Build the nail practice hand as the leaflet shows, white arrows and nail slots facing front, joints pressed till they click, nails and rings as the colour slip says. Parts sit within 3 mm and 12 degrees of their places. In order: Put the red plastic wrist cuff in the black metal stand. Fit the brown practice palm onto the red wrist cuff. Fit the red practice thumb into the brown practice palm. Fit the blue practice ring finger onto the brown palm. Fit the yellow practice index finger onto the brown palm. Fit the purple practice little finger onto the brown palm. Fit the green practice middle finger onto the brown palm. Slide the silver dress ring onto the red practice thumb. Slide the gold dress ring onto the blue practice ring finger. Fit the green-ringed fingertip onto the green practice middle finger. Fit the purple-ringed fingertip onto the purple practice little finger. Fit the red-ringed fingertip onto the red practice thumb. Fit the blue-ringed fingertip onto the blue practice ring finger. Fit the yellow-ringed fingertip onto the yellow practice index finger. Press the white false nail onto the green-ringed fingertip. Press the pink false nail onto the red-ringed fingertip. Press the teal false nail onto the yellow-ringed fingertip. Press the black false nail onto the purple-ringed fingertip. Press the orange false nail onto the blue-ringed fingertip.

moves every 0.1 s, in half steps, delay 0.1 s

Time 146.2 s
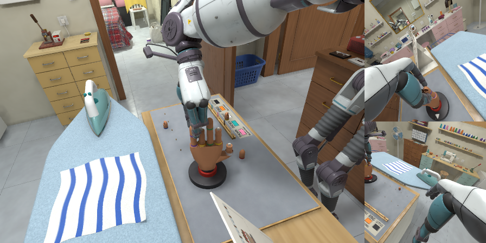C537 R495577511511597477410500456119t521486652i530630654m506630654e595549610 L498594367498600496473503596018t522469653i523416655m509445582e579501334

Lm500500508
Lm500501505
Li500501500m500501504
Lm500500502
hold
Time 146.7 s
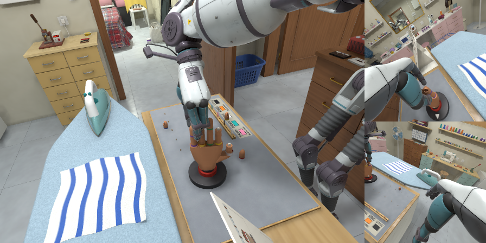C537 R495577511512597477410500456119t521486652i530630654m506630654e595549610 L498594367498600496473503596019t522470653i523415655m509446592e579501334

hold
L500478500e503484500
L500454500500502500500e510470502
L508430504500514497500e522454495
L519430507501528494500
L527440511501548492500
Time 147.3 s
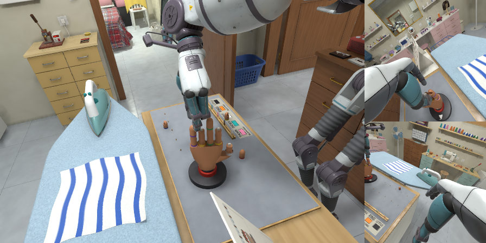C537 R495576511511597477410500456119t521486652i530630654m506630654e595549610 L500582368499600496483504598019t522470653i523415655m509446592e583493332

L538472515501564489500e544468466
L541492515500572487500e548476460
L538492518498574486500e551478458
L541496518497574487500e551486458
L542498520495574488500e554488455
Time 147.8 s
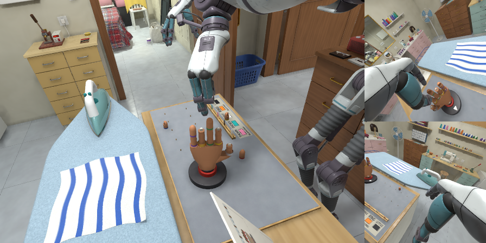C537 R495576511511597477410500456119t521486652i530630654m506630654e595549610 L510577372508599492543504590019t522470653i523415655m509446592e595487323

L542502520494574489500e554492455
L541502518492574491500e554494458
L544518518494572492500e552506457
L544536518494572492500e549536446
L541560518491572495500e543564439
